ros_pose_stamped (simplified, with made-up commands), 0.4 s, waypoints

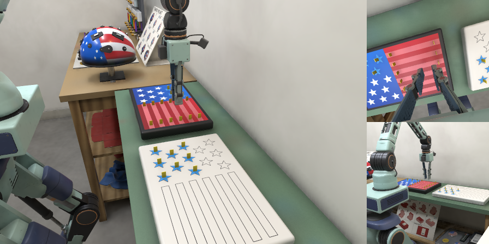R 513 53 104, 0 0 -100, 1 -100 0, 24. Base. Camera 331 -677 442, 23 84 -50, 96 -27 -1
pose: {position: {x: 0.5131, y: 0.0527, z: 0.1037}, orientation: {x: 1.000, y: 0.003, z: 0.000, w: 0.001}}
gripper: {position: 0.0240}
base: {forward: 0.0000, left: 0.0000, turn_left: 0.000}

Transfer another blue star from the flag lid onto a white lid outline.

pose: {position: {x: 0.5367, y: 0.2108, z: 0.0887}, orientation: {x: 1.000, y: 0.003, z: 0.000, w: -0.001}}
